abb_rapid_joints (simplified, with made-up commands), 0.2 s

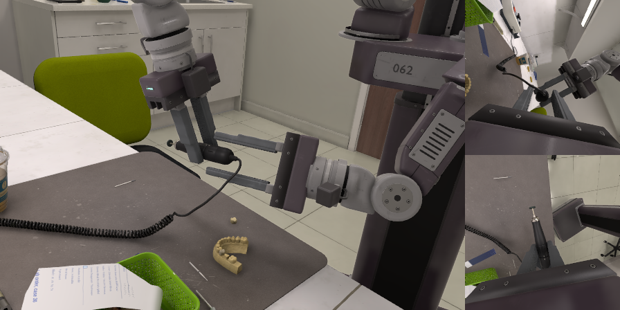R joints 31 63 63 8 70 72, 441 -374 124, -17 26 -95, -94 26 24, 25. L joints -37 100 46 132 69 -92, 457 -337 132, 16 -99 5, -45 -3 89, 44. Torso joints 700. Camera 966 -87 393, -83 -37 -42, -44 90 7
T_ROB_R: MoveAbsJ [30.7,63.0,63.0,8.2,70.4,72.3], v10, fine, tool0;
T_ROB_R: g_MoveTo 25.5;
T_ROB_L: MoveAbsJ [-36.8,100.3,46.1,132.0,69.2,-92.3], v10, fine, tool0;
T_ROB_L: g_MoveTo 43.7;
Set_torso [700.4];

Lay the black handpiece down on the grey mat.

T_ROB_R: MoveAbsJ [30.9,62.7,63.9,8.1,69.4,72.1], v20, fine, tool0;
T_ROB_R: g_MoveTo 0.0;
T_ROB_L: MoveAbsJ [-33.2,95.9,59.3,130.5,76.4,-97.9], v300, fine, tool0;
